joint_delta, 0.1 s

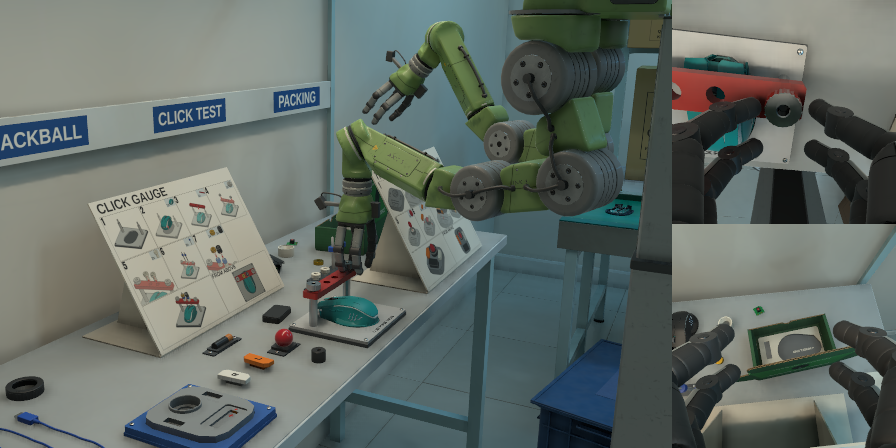R joints 22 -1 78 67 57 -129 126, 603 -352 364, 67 -6 -74, -9 -100 0, 74, tips 18 -45 146, 18 45 147, -18 45 147, -18 -45 147. L joints -18 -23 87 42 50 -134 162, 467 73 100, 0 0 -100, 8 -100 0, 35, tips 18 26 147, 18 -25 147, -18 -25 147, -18 25 146. Torso joints 713. Base. Camera -142 1380 562, 43 -86 -25, -89 -45 1

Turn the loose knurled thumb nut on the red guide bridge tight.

R500500500500500500500501t500500500i500500500m500499500r500500500 L500496501505498503500500t500500500i500500500m500500500r500500500 B500500500
